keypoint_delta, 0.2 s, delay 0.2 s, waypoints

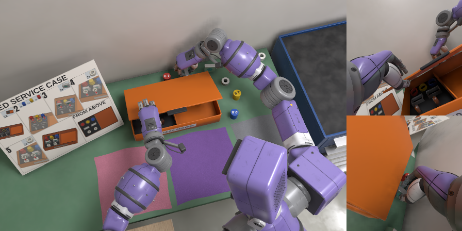R 20 1254 763, -3 99 14, -98 0 -20, 11, tips 15 32 124, 24 59 125, 6 59 125, -10 41 58. L -107 1138 534, -16 78 61, 19 63 -75, 21, tips 15 -28 124, 21 -65 126, 4 -65 125, -12 -65 121. Base. Camera 1300, -2 91 41, 100 3 0

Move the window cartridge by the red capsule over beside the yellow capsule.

R500467501489501498511501502t501513496i499493498m500493497r500501498 L500499501500498501501504495t500497500i500500500m500500500r500501500 B500500500
